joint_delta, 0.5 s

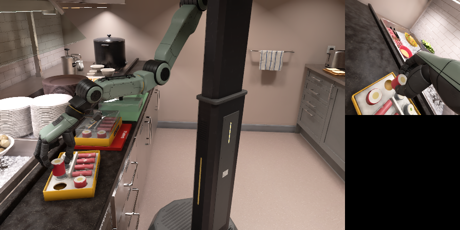R joints -97 36 59 -12 -56 18, 8 747 1012, 2 6 -100, 14 99 6, 36, tips 19 28 149, 30 82 150, 8 84 150, -14 51 69. Torso joints 834. Base. Camera -826 1031 1510, 66 -65 -37, -70 -72 2

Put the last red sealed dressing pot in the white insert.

R495523397492585518485t500506499i500498499m500496499r500500500 B500500500
